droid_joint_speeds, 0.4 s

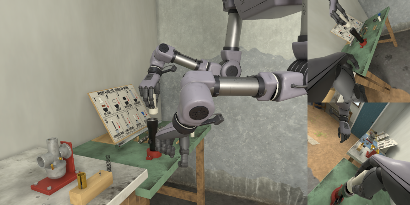R joints 1 1 114 34 -93 -51, 420 -179 234, -1 2 -100, 50 86 1, 20, tips 14 27 124, 22 61 125, 5 62 124, -12 43 56, -28 40 51. L joints -9 -3 104 32 -76 -73, 377 163 123, 11 2 -99, -39 92 -3, 30, tips 16 -15 109, 24 -77 110, 5 -43 74, -11 -40 66, -27 -37 59. Torso joints 598. Base. Camera 442 773 415, -3 -98 -18, -100 4 -6

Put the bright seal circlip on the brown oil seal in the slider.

[-0.01, 0.03, 0.02, 0.02, 0.00, 0.01, 0.95, 0.000, 0.000, 0.000, 0.000, 0.000, 0.000, 0.000, 0.000, 0.000, 0.000, 0.000, 0.000, 0.000, 0.000, 0.000, -0.01, -0.03, 0.00, -0.02, 0.00, -0.01, 0.69, 0.000, 0.000, 0.000, 0.000, 0.000, 0.000, 0.000, 0.000, 0.000, 0.000, 0.000, 0.000, 0.000, 0.000, 0.000, 0.000, -0.018, -0.042, -0.091]
